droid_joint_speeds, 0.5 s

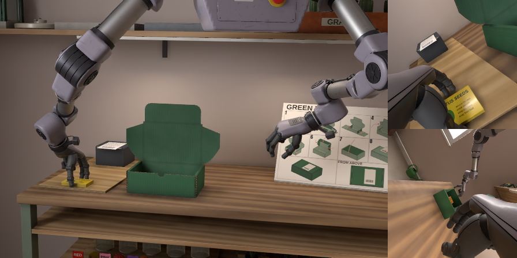R joints -50 15 129 67 -58 -110, 157 -156 134, 40 23 -89, -3 97 24, 26, tips 15 26 124, 22 67 125, 5 67 125, -11 40 66, -27 38 60. L joints -20 43 78 87 -38 -58, 289 491 25, -4 -10 -99, -91 40 0, 68, tips 15 -6 125, 24 -90 126, 5 -89 125, -11 -40 66, -27 -38 60. Torso joints 623. Base. Camera -1378 348 495, 97 -14 -18, -14 -99 2

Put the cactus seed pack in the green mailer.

[0.00, 0.01, 0.00, 0.00, 0.00, 0.00, 0.73, 0.000, 0.000, 0.000, 0.000, 0.000, 0.000, 0.000, 0.000, 0.000, 0.000, 0.000, 0.000, 0.000, 0.000, 0.000, 0.00, 0.00, 0.00, 0.00, 0.00, 0.00, 0.43, 0.000, -0.011, 0.000, -0.002, 0.014, 0.000, 0.000, 0.015, 0.001, 0.000, 0.000, 0.003, 0.000, -0.002, 0.002, 0.000, 0.000, 0.000, 0.000]
